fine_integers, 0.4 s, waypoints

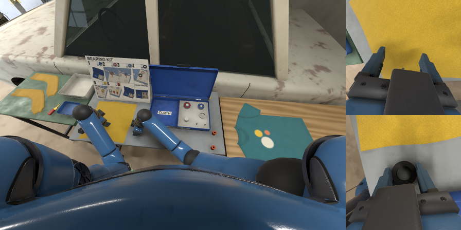R 390 239 19, 4 43 -90, 100 -10 0, 54. L 435 444 74, 31 20 -93, -55 -76 -35, 78. Base. Head 0 60. Camera 97 0 724, 50 0 -87, 0 -100 0
38981,23893,1878,-20748,-18771,-4723,5431,43469,44408,7378,-26788,9068,-3445,7800,0,0,0,-19,10481

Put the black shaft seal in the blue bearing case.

39220,23110,4568,-20843,-18732,-4873,4432,43478,44410,7368,-26914,9116,-3306,7800,15,-13,-5,-25,10481
